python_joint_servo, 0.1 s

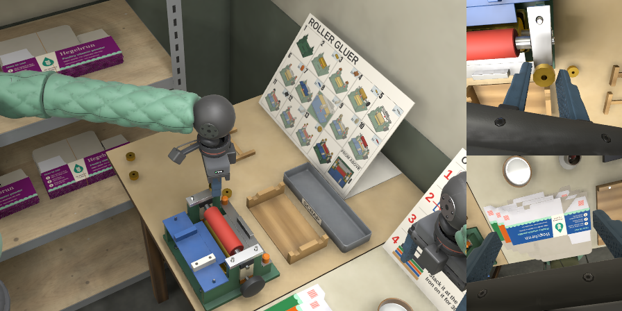R joints 98 28 -85 100 -82 97 -107, 752 2 303, 0 0 -100, 0 -100 0, 110. L joints 74 81 -75 121 87 -90 -157, 604 481 140, 0 0 -100, 30 96 0, 30. Torso joints 630. Base. Camera 226 -247 1103, 35 59 -73, 87 -49 1
right.servo_j([1.705, 0.488, -1.482, 1.746, -1.433, 1.696, -1.870])
right.gripper.move(0.110)
left.servo_j([1.285, 1.413, -1.312, 2.120, 1.512, -1.571, -2.741])
left.gripper.move(0.030)
torso.move(0.630)
base.move(0.000, 0.000, 0.000)

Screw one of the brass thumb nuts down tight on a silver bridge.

left.servo_j([1.283, 1.414, -1.309, 2.119, 1.514, -1.571, -2.708])
left.gripper.move(0.037)
